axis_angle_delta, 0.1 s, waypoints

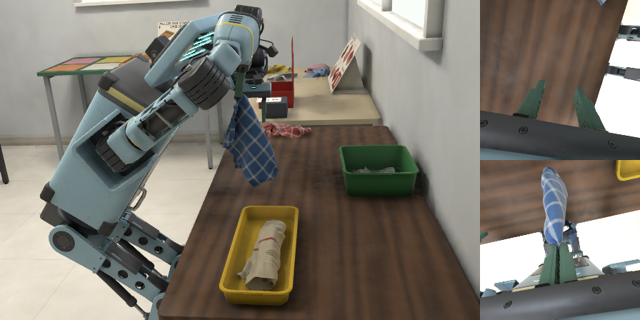R 394 -58 307, -17 0 -99, 0 -100 0, 3. L 418 160 161, 1 -20 -98, -100 1 -1, 45. Base. Camera 583 -1496 645, -13 93 -35, 99 11 -6

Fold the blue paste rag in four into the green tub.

right position: 0.0 0.0 0.0; rotation: 0.14 -0.99 -0.09 0.4; gripper: 0.3
left position: 0.0 0.0 0.0; rotation: -0.07 -0.47 0.88 0.4
base: 0.0 0.0 0.0
